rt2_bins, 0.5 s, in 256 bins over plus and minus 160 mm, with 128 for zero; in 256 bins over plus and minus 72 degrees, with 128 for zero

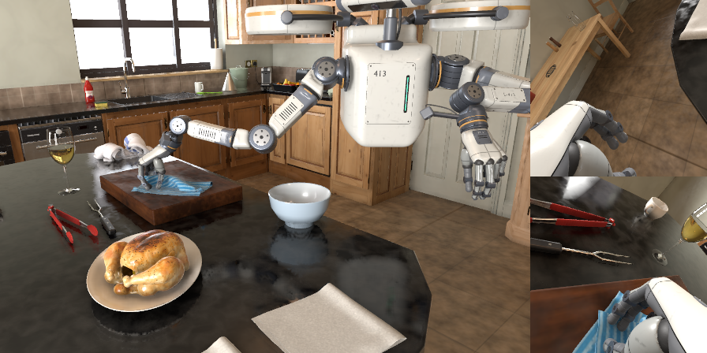R 117 -731 68, 1 0 -100, -2 -100 0, 15, tips 15 32 124, 24 62 125, 6 62 126, -10 40 67, -22 39 60. L 422 142 171, -3 4 -100, -99 -12 2, 30, tips 15 -24 124, 24 -70 125, 6 -70 125, -10 -40 66, -21 -39 60. Camera 1382 -249 511, -95 -9 -31, -9 100 -2

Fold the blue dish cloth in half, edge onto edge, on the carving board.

0 128 124 128 128 128 123 213 128 128 128 128 128 128 128 128 128 128 128 128 128 128 128 128 128 128 128 128 128 174 128 128 128 128 128 128 128 128 128 128 128 128 128 128 128
